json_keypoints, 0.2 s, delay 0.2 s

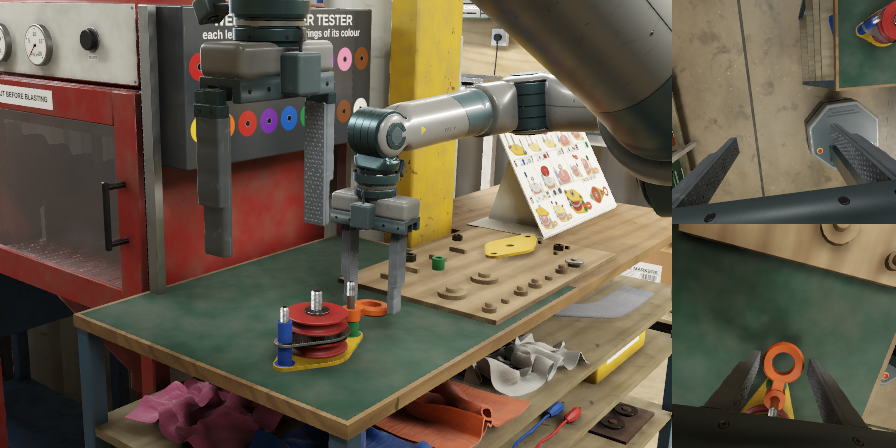R 584 -29 45, 1 0 -100, -100 -3 -1, 66. L 409 418 282, 0 0 -100, 0 -100 0, 128. Base. Camera -68 985 474, 56 -79 -25, -81 -58 2
{"right": {"points": [583.0, -29.3, 165.5, 626.8, -27.9, 45.8, 540.7, -30.3, 45.2]}, "left": {"points": [408.8, 418.6, 402.1, 408.7, 344.4, 282.2, 408.6, 492.4, 282.0]}, "base": [0.0, 0.0, 0.000]}

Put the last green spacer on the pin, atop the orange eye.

{"right": {"points": [591.0, -77.7, 229.3, 632.1, -76.7, 109.6, 551.3, -78.6, 109.1]}, "left": {"points": [408.5, 418.7, 402.2, 408.5, 344.6, 282.2, 408.4, 492.6, 282.1]}, "base": [0.0, -0.2, 0.000]}
